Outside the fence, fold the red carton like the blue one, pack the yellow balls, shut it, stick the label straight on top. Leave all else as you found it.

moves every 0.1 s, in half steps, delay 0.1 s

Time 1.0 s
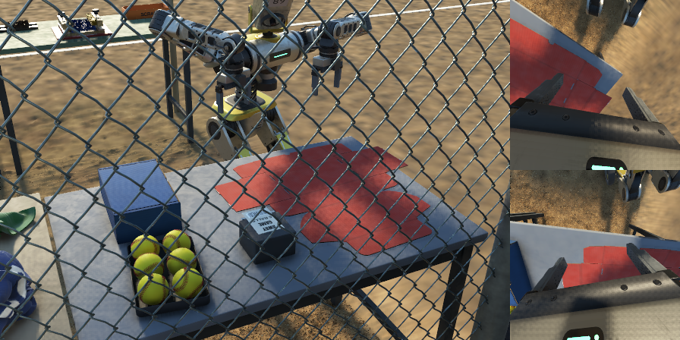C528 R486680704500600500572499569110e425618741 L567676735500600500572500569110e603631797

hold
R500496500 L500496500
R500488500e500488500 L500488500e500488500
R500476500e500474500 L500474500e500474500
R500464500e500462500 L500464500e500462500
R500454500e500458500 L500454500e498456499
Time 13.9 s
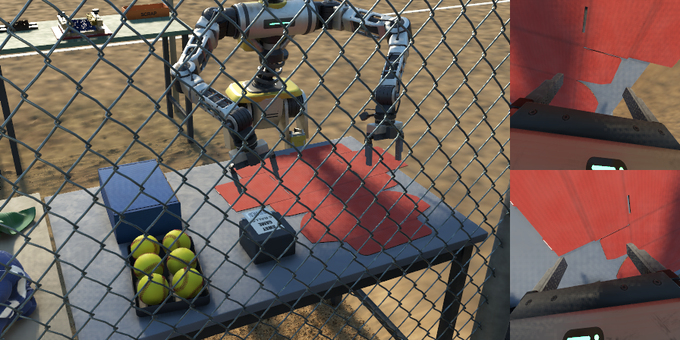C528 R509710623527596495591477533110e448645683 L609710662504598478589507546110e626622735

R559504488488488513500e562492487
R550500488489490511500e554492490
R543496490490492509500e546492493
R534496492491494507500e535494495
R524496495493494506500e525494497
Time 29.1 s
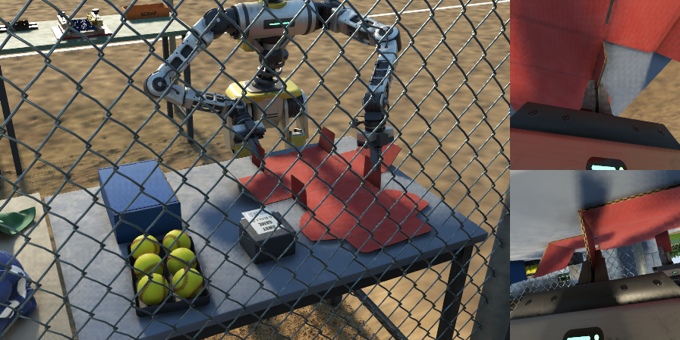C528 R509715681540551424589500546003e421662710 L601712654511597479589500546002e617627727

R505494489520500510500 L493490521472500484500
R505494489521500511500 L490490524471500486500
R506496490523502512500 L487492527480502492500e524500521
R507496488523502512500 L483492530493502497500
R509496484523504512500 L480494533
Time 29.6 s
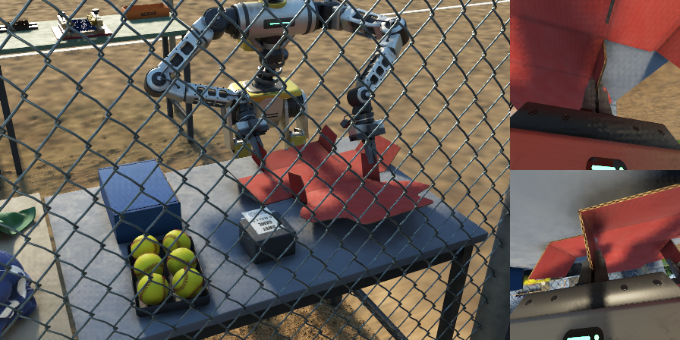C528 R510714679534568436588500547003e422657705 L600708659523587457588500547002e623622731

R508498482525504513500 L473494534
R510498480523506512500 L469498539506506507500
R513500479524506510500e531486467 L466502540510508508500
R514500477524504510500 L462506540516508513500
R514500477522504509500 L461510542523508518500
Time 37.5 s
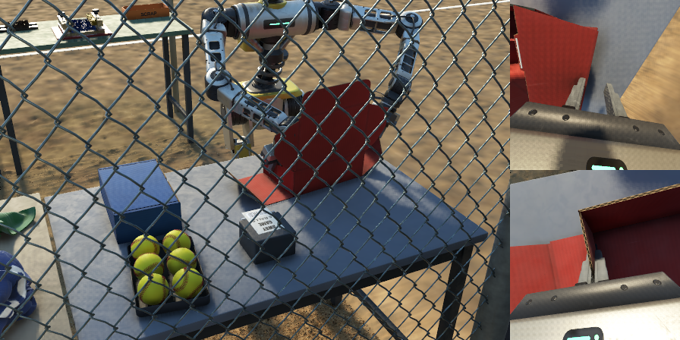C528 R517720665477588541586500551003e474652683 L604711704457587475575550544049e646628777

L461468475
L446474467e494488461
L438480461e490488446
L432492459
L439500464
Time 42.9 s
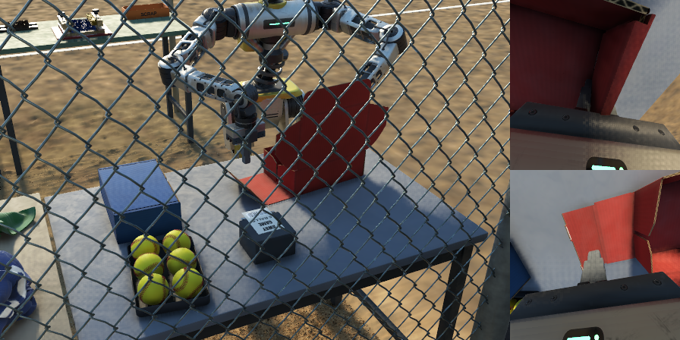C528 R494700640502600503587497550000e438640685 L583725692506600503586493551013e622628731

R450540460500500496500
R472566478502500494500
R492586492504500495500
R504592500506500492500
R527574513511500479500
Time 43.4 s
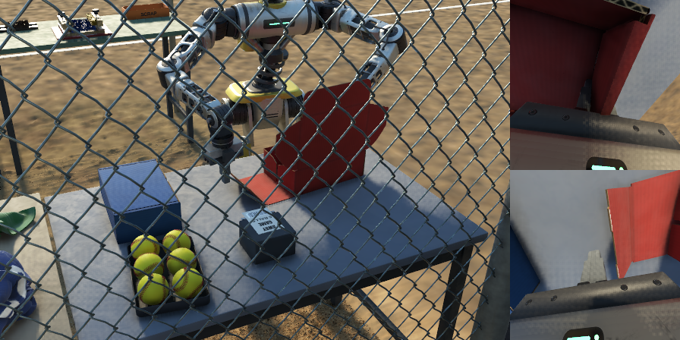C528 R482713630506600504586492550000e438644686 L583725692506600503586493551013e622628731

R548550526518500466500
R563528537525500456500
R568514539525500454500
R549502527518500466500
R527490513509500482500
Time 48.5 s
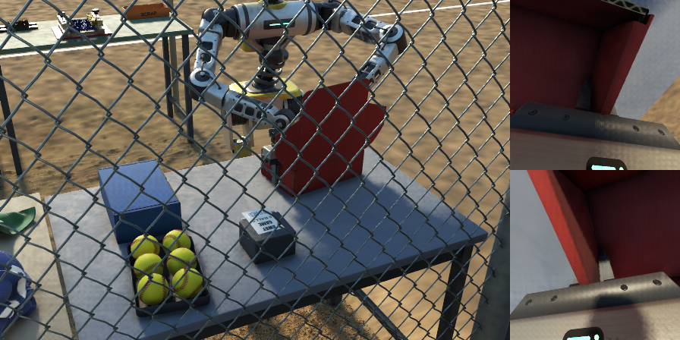C528 R522725653494600496584507553014e461652683 L580724693506600504584493553013e621628730

R454498466497476503500 L419500514502478496500e450506464
R448500463498474504500 L407500516503474497500e439508460
R446500463498472504500 L401500515503472497500
R446500463497472503500 L395502513503472497500
R448500463497472503500 L395500513503472497500
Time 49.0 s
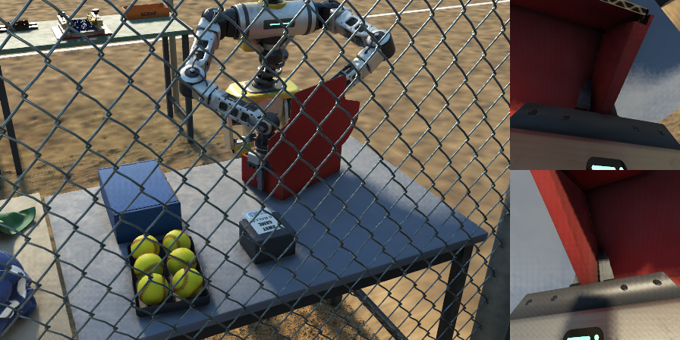C528 R508724643496600495568506573013e452649683 L554724696505600505568493573013e606632721

R453500468497474503500 L399500510503472497500
R458500470497476503500e481486499 L408500508503476497500e424516480
R465500475497480503500 L422502507503480497500e433512483
R473500480497484503500 L439500505503484499500e446512489
R485500489497492503500 L466500503e468506493
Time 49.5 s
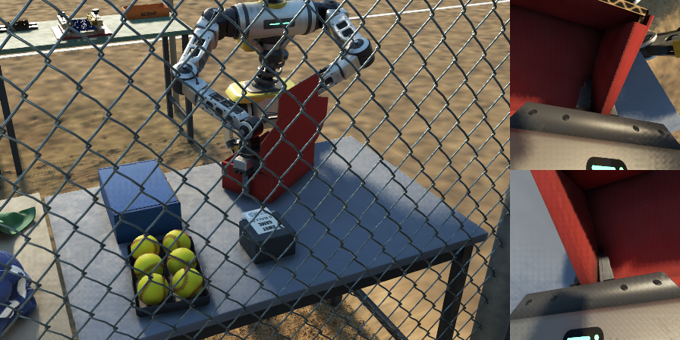C528 R498724636497600494552506585013e448646683 L532724698504600506552493585014e591635716

L490500503503498497500
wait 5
L501502503
hold
hold
R500500500497500503500
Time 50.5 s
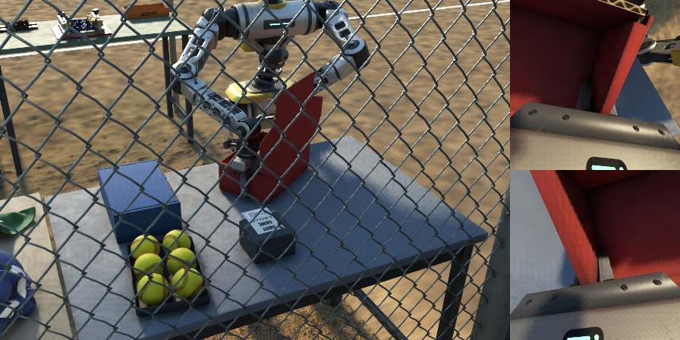C528 R497724635497600494550507587013e447646683 L529724698503600506550493587013e588636715

hold
R498500499497500503513 L502500501503500497512
hold
L502500501
hold
R502486501 L500490500
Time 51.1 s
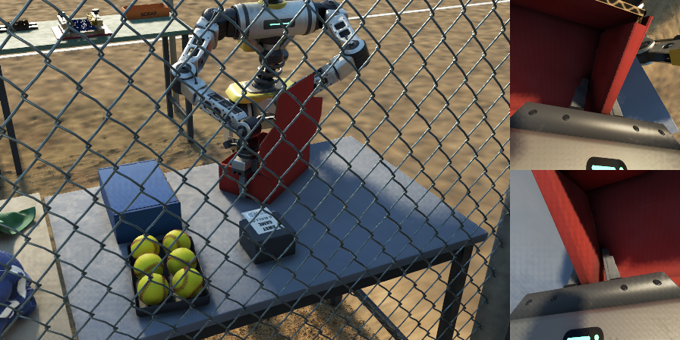C528 R497724635496600493550508586026e447646683 L530724698504600507549492587026e588636715

R503462503 L499472497
R505430504498500499503 L498448495
R504400506 L496430494500500500503
R500382511500506500503 L496414494500500500504
R491374516503518499500e470444499 L497404497e512442496
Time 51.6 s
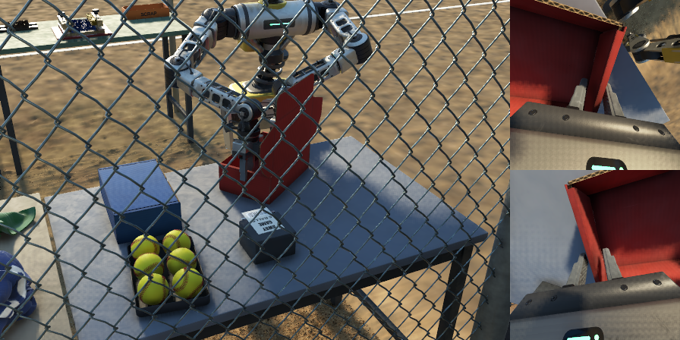C528 R497707636496600492550509586033e443641683 L529712697504600507550492586030e589631714

R478372521503534497506 L497406503500510500506e513440499
R466372525503548497500e478472502 L498422516499528502500e514452502
R459374531503558497505e459456516 L499436528498544504506e518462508
R457376530502562496500e458440517 L501444535498552504500e518464508
R457376530502562496505e463448517 L501448539498556504506
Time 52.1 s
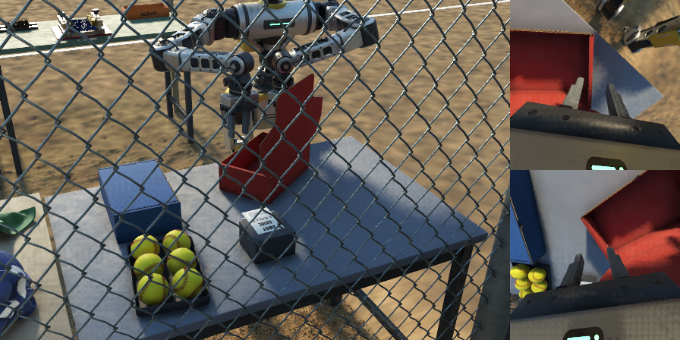C528 R490673643496600495579506561043e433628684 L528691701504600505568494573042e593617715

R457376530504560495500e472454516 L500448541498556504500e508484506
R457376530504560495506e473438519 L501446539498556504507e516470509
R457374530502560496500e472422525 L501448539498554506500e513466510
R460380529502558496504e478420528 L500452537498550506504e513470510
R466394525503552497500e484428528 L500460532498542504500
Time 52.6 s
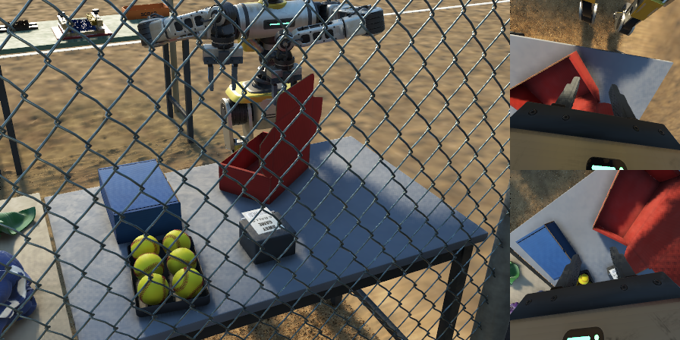C528 R479640651498600498599502511059e424612690 L528677711502600501595498530059e598609717

R473414519503542497500e489440526 L500470522499532502500
R479438513501530498500e491456522 L500478515500524500500
R488464508501518498500e495474513 L500486511502514501500
R494486504
hold
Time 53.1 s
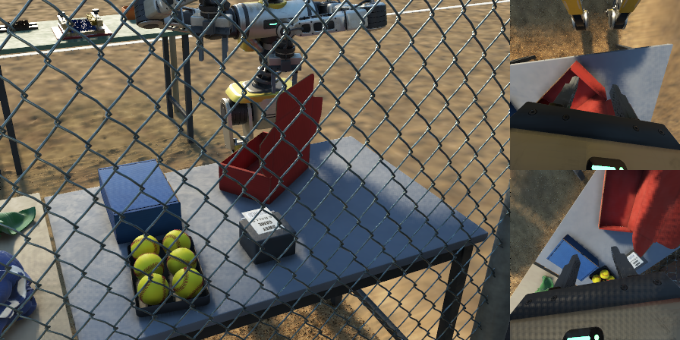C528 R473622655500600500598500481058e421598696 L528670716500600500600500507058e600605719

L500502500500500500500
R501500498500500500500 L500500500
hold
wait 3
L498500499
hold
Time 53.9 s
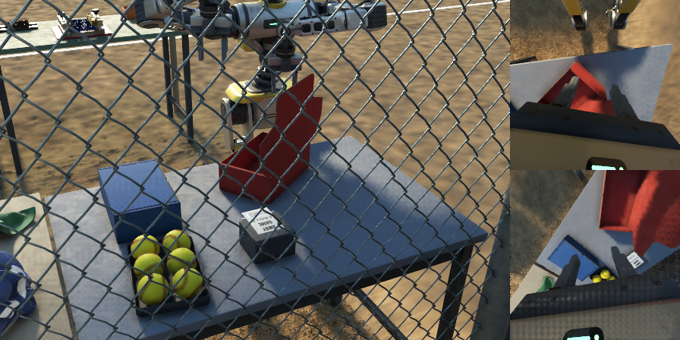C528 R473623655500600500598500481058e421598696 L528670716500600500600500507058e600605719

hold
hold
B500500501
B500500506
B500500512
B500500519
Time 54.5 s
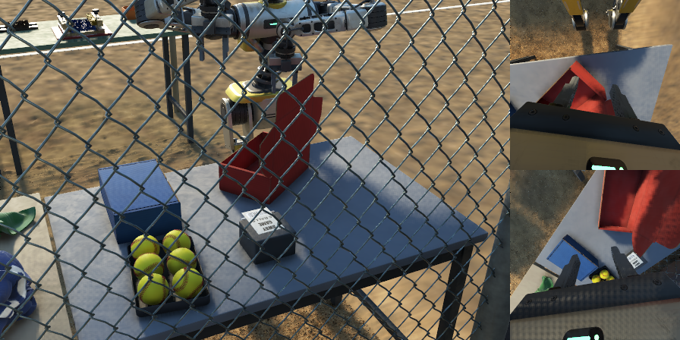C528 R474623654500600500598500482058e422598695 L529670716500600500600500508058e600605719

B500500525
R502500501 B500500532
B500500538
B500500544
B500500549
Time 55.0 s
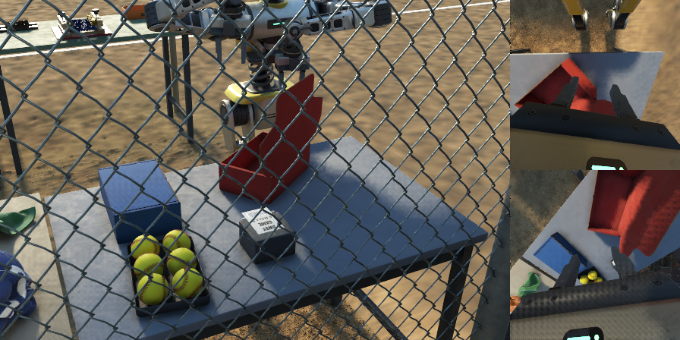C528 R489623650500600500600500493058e431598686 L536670718500600500598500519058e606605728

R502500501 B500500555
L502500501 B500500560
B500500564
B500500568
B500500572
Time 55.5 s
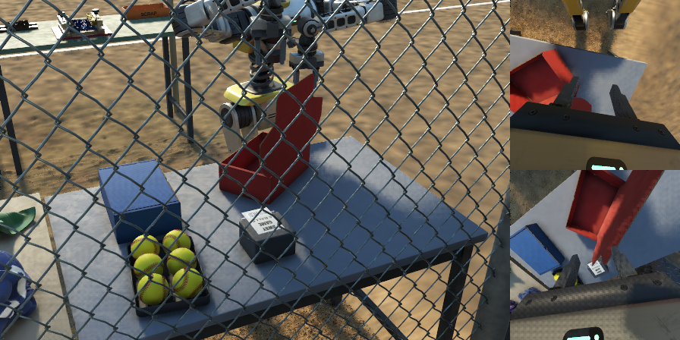C528 R518623648500600500599500515058e452598670 L549670724500600500592500540058e615605748

B500500576
R503500499 B500500579
B500500582
B500500584
B500500585
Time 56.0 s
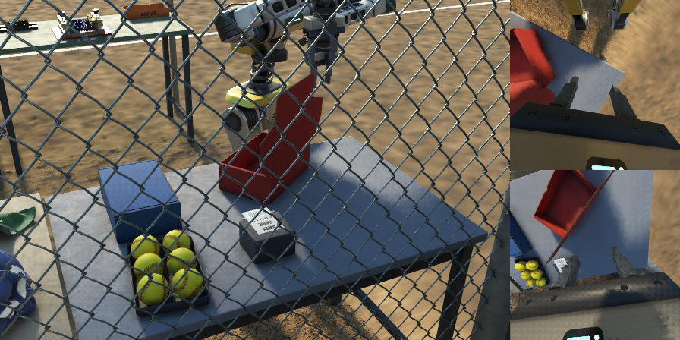C528 R556623654500600500590500543058e486598657 L564670736500600500576500565058e620605777

B500500586
B500500587
B500500587
B500500586
B500500585
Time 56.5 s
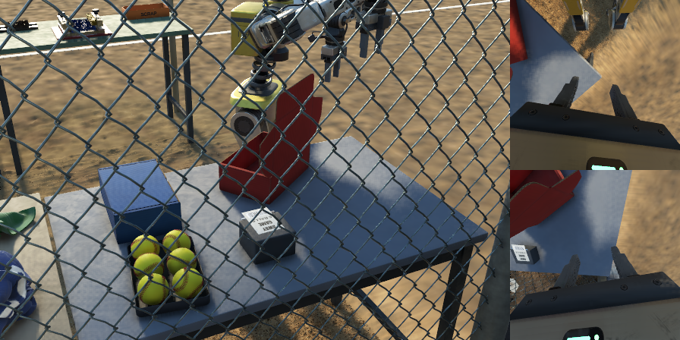C528 R594623673500600500572500569058e527598654 L575670753500600500552500586058e616605810

B500500584
B500500582
B500500580
B500500577
B500500574
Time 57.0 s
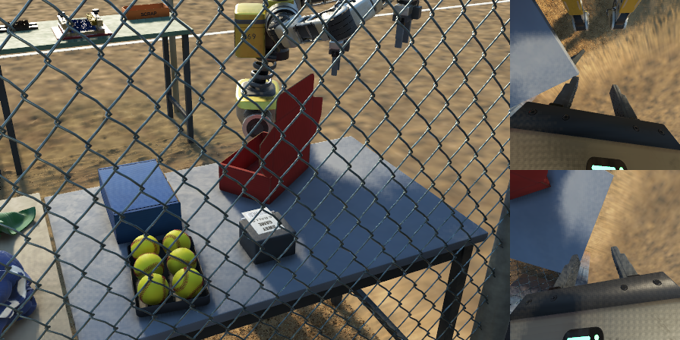C528 R623623701500600500548500588058e565598663 L580670773500600500524500597058e602605839

B500500570
R498498499 B500500566
B500500561
B500500556
B500500551
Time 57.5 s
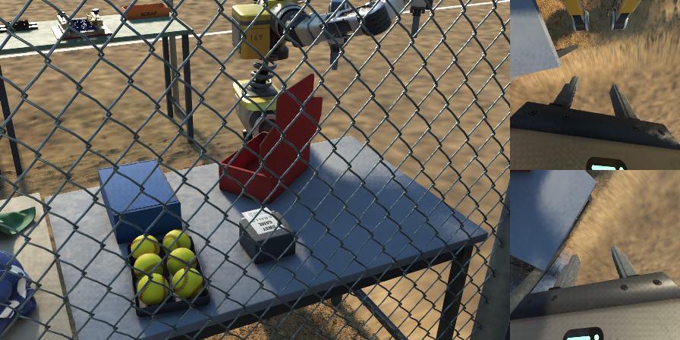C528 R638622730500600500525500597058e593598679 L580670789500600500499500600058e584605859

B500500546
B500500540
B500500534
R499500497 L501498498 B500500527
B500500521
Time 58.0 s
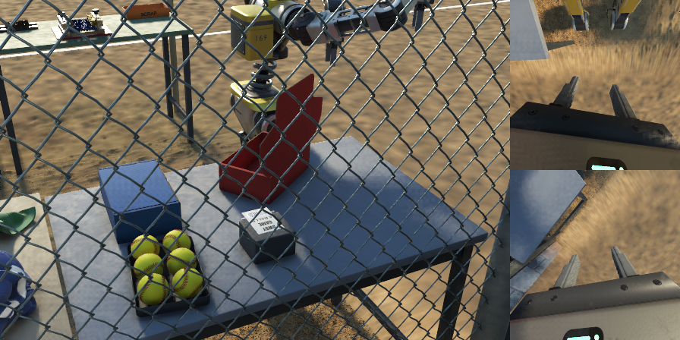C528 R645622749500600500510500600058e608598693 L578670798500600500484500599058e570605869

B500500515
R501500498 B500500508
B499500502
B494500500
B486500499
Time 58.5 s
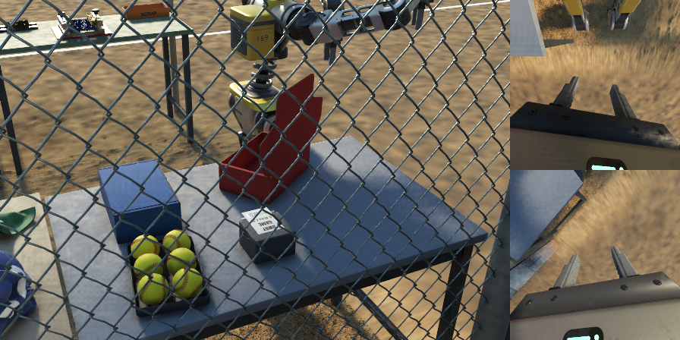C528 R646622753500600500506500600058e612598697 L577670800500600500480500598058e566605871

L498500499 B478500499
B471500499
R498500499 B464500499
B458500498
B452500498
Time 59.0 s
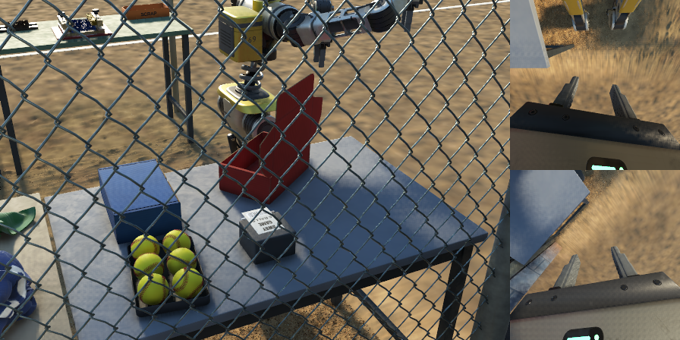C528 R633623746500600500507500600058e600598691 L565670794500600500480500598058e555605865

B446500498
B441500498
B436500497
B433500497
B430500497
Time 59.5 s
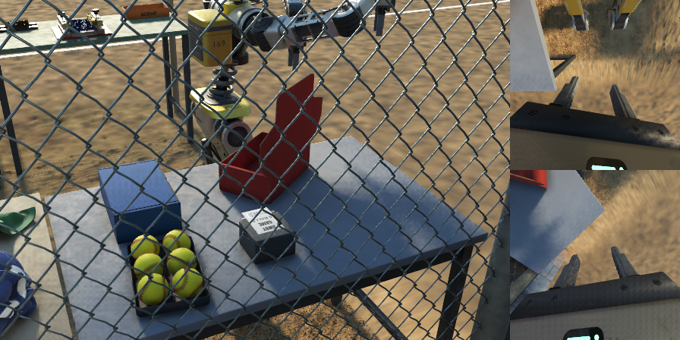C528 R601623730500600500508500600058e566598674 L534670778500600500482500598058e523605849

B429500497
B427501497
B427501497
B427500497
B428500497
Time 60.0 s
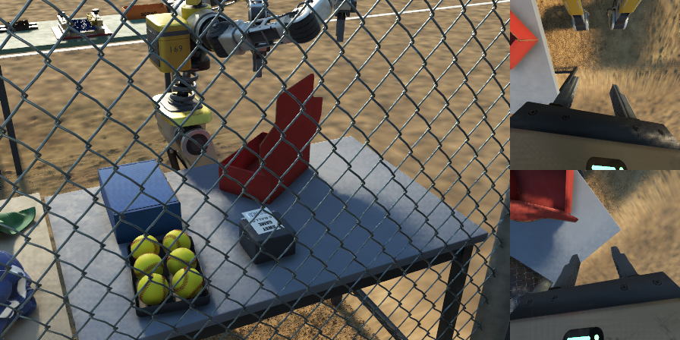C528 R569622714500600500509500600058e538598660 L502670763500600500483500598058e496605835

B430500497
B433500497
B437500498
B442500498
B446500498
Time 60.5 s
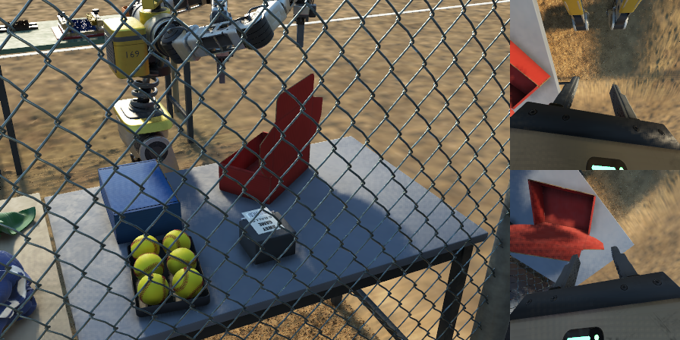C528 R536622697500600500510500600058e503598644 L470670747500600500483500599058e464605819

B451500498
B457500498
B465500498
B472500499
B479500499
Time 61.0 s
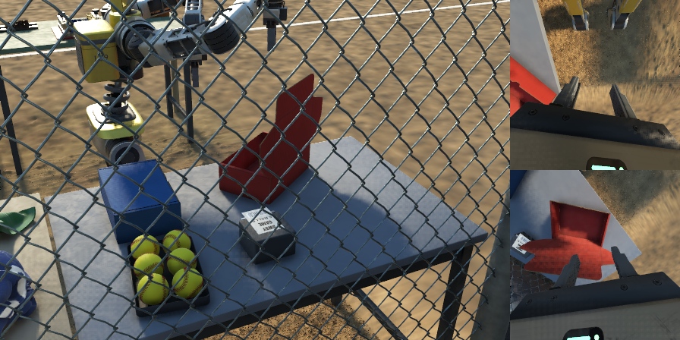C528 R515622687500600500510500599058e480598633 L449670737500600500484500599058e442605808

B486500499
B493500500
hold
hold
hold
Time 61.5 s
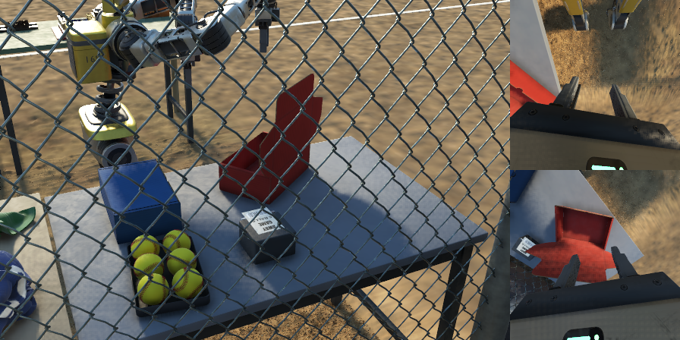C528 R510623685500600500510500599058e474598630 L444670735500600500484500599058e436605805

hold
hold
B501500496
B502500486
B504500473
B506500462
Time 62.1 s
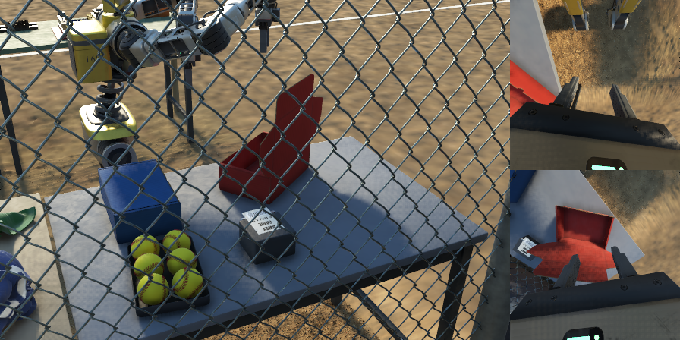C528 R510622683500600500512500599058e473598628 L445670734500600500486500599058e438605805

R499500497 L501500498 B508500452
B510499442
R499500497 B511499434
B512499428
B512499424
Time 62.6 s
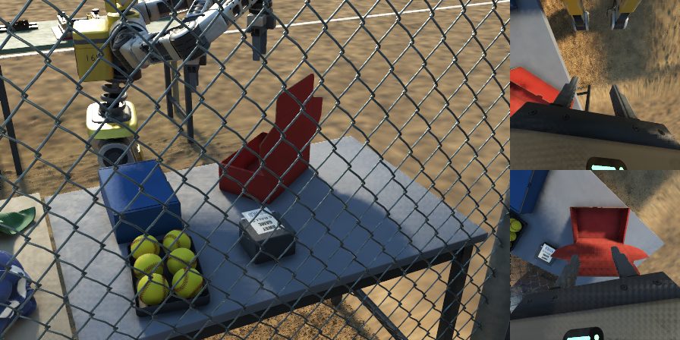C528 R506622660500600500530500595058e459598614 L452670723500600500505500600058e457605794

R500500500 B513499421
B513499420
B513499422
B512499425
B511500430
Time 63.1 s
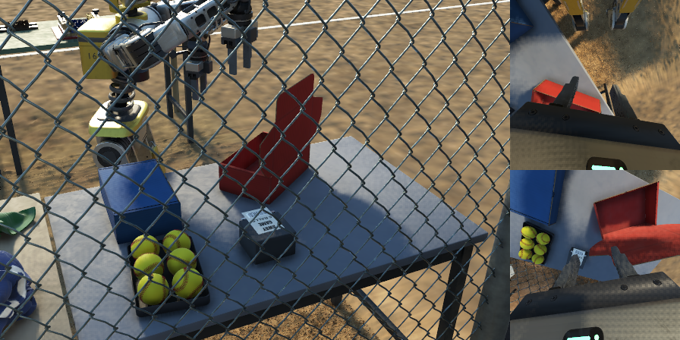C528 R491623629500600500556500583058e433598598 L457670704500600500533500594058e483605771

B510500437
B509499446
B507499456
B505500466
R501498503 B503500477
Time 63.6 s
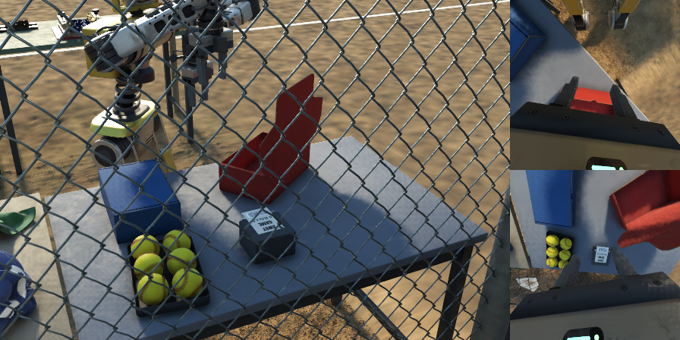C528 R474623609500600500573500568058e411598591 L457670690500600500553500585058e497605749

B502500489
R504500502
hold
hold
hold
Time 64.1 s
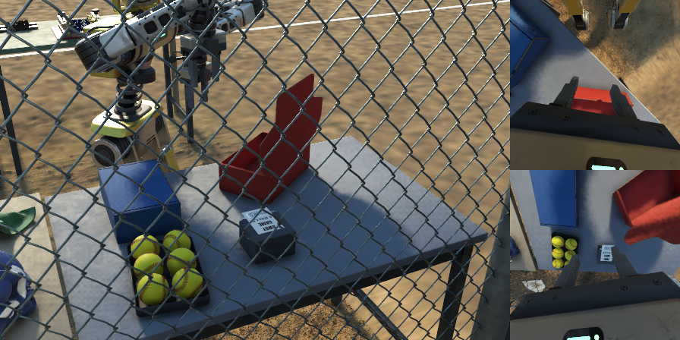C528 R471623606500600500576500565058e407598591 L457670687500600500557500582058e499605744

L500500500
hold
hold
R493524486498498499504e478504495 L524496504500506500500
R486552471499496497508e463516489 L553494509500512500500
R480578455499492497500e450536484 L576492514500518500500
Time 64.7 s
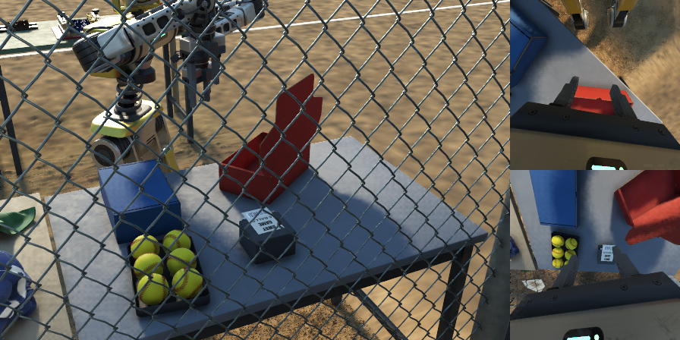C528 R470626604501600499575500566067e405598590 L460669688500600500559500581058e500605746

R475596446497490497505 L590490518500524500497
R471608438498490495500 L598488519500526500500
R468614435498490495505 L600486520500526500500
R467618432496490494500 L601488518500526500500
R469618433495488496504 L601488518501526498500
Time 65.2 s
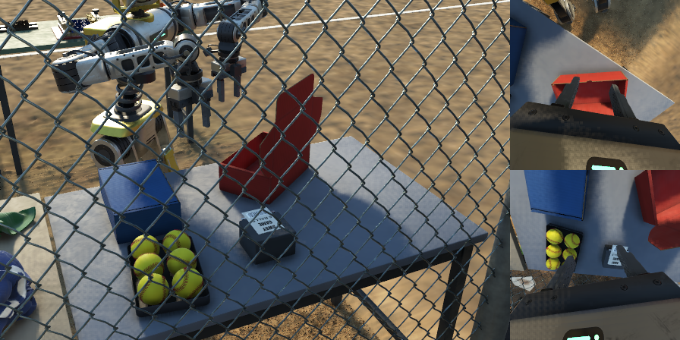C528 R463653588505600498569498572076e391610587 L485666693499600500575501566055e503607761

R468618435495488496500 L601488518501526498500
R469616433496490494505 L601488518500526500497e500500522
R467616432496490494500 L599488517500526500500e499500517
R468614435496490494503 L598486519499524497500e499496513
R472604443497490497500 L599488517499526497500
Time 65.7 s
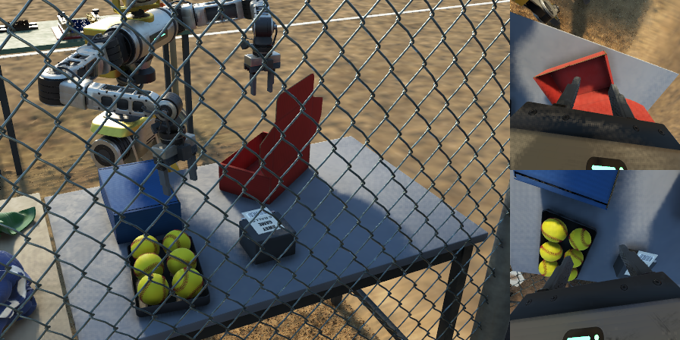C528 R454685570510599495561498579089e380619587 L512663698499600500588501547052e503608769

R477588451497492497500 L602488516500528500500
R483566463497494497500 L597488512498532499500
R489546474499496497500 L588488508497538497512
R495522487 L571488501496544494500
L556490495494550493522
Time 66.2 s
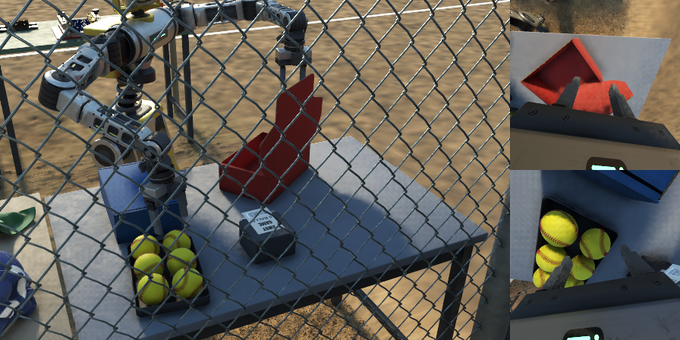C528 R450703560512599495556497583088e380621587 L537660701500600498598500520065e503609767

R500500500498500499500 L546490489492552492500
L539492488492552492510
L534492486492552492500e498494484
Re501498498 L531492487492548492504e500498485
R500498500 L526492489493536495500e500502485
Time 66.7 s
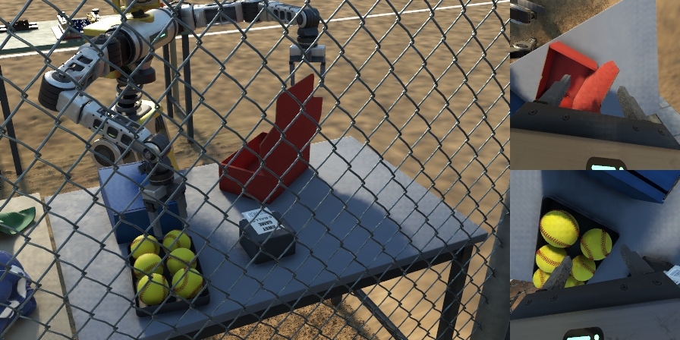C528 R450704560513599494556498583088e380622587 L548658699504600491596494473090e503610762

L518496494497526497500e498500488
L510500497499514497500
hold
hold
hold
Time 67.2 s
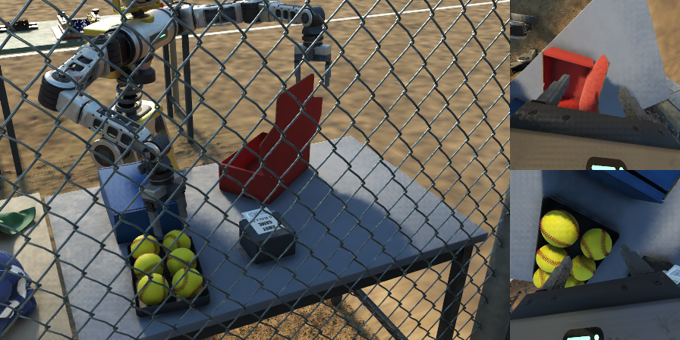C528 R450704560513599494556498583088e380622587 L551657698504599488591491458090e503610759

R503522499
R508544497
R510558496e539504494
R510562496e543506496
R508554497
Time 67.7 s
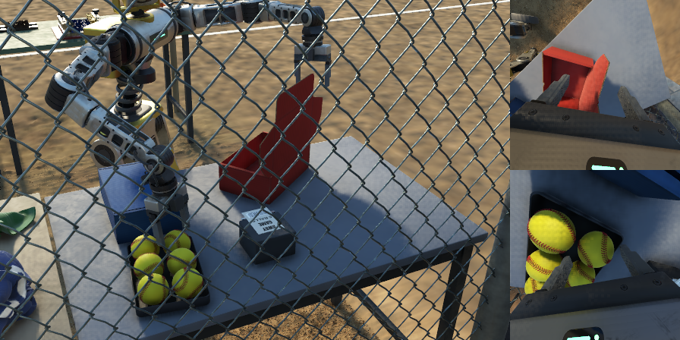C528 R451713559513599494556498583088e385623587 L551657697504599488591491459090e503610759

R505540498
R504520500
hold
hold
R500498500500500500475
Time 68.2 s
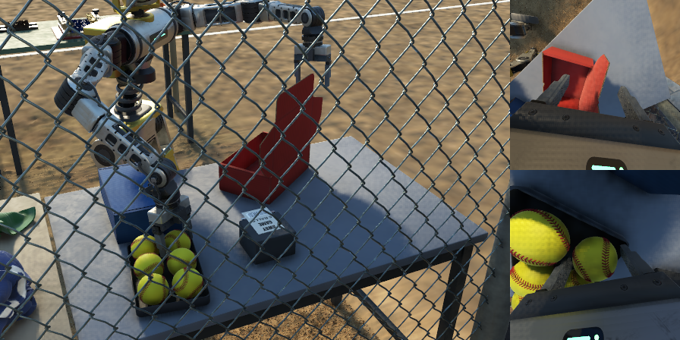C528 R452720559513599494556498583088e391625586 L551657698504599488591491459090e503610759

hold
hold
hold
hold
hold
R496470500
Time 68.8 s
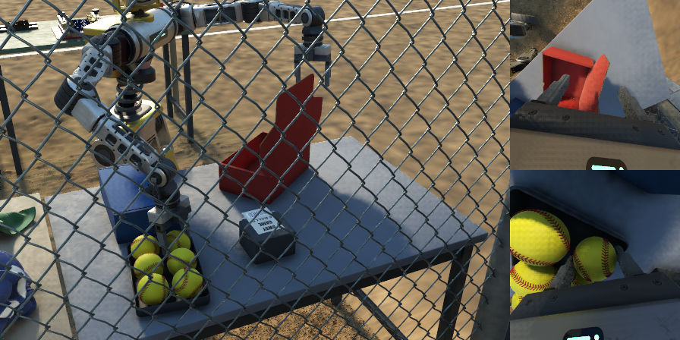C528 R452720559513599494556498583070e391625586 L551657698504599488591491459090e503610759

R492438503
R493414512500500500504
R499410523501502498500
R517426548502506494500
R537452574503510493500
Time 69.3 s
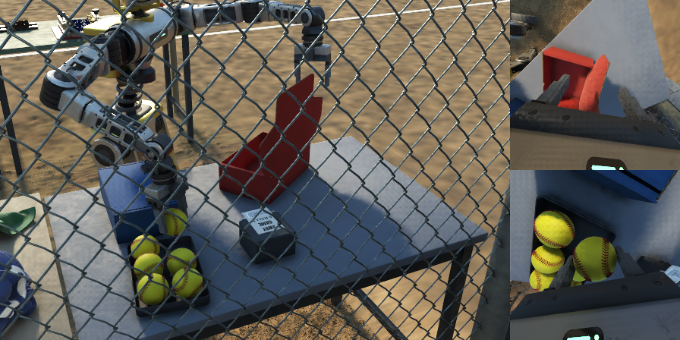C528 R452702562514599494557497582070e381621587 L551657697504599488591491459090e503610759

R557474599505514489500
R569484617505516487500
R573488627506518485500e544492494 Le500502500
R573486627506518485500e559490494
R573486627506520485500e570494494
